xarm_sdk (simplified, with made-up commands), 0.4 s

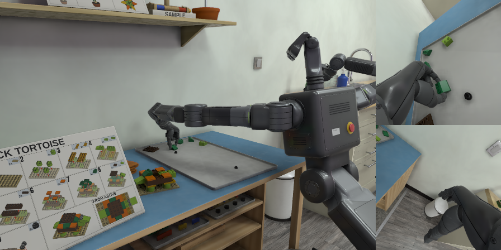R 322 -388 1002, 0 0 -100, 100 0 0, 96, tips 15 -12 123, 21 106 124, 4 106 125, -13 107 122, -28 104 102. L 684 280 766, 0 -1 -100, -34 94 -1, 16, tips 15 -25 125, 15 -69 126, 6 -43 74, -10 -40 66, -22 -39 60. Base. Camera -657 1149 1254, 79 -57 -23, -58 -81 0
right.set_servo_cartesian([321.5, -388.3, 1002.4, -179.9, -0.1, 90.0])
right.set_gripper_position(850)
right.move_thumb(14.9, -12.0, 123.1)
right.move_index(21.1, 105.6, 124.2)
right.move_middle(3.9, 106.3, 125.3)
right.move_ring(-12.6, 106.7, 121.6)
right.move_little(-28.2, 104.4, 102.2)
left.set_servo_cartesian([684.4, 279.8, 766.5, -179.7, 0.0, -159.8])
left.set_gripper_position(145)
left.move_thumb(15.1, -24.6, 124.7)
left.move_index(14.7, -68.8, 125.6)
left.move_middle(6.5, -43.2, 74.2)
left.move_ring(-9.7, -40.3, 66.0)
left.move_little(-21.5, -38.8, 59.8)
base.move(0.0, 0.0, 0.0)

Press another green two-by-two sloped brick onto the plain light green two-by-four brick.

right.set_servo_cartesian([321.5, -388.4, 1002.3, -180.0, -0.1, 90.0])
left.set_servo_cartesian([684.2, 279.8, 773.3, -179.7, 0.0, -159.8])
left.set_gripper_position(0)
left.move_thumb(19.1, -59.0, 111.7)
left.move_index(20.9, -36.0, 111.7)
left.move_middle(6.5, -43.2, 71.2)
left.move_ring(-9.7, -40.3, 63.0)
left.move_little(-20.5, -38.8, 56.8)
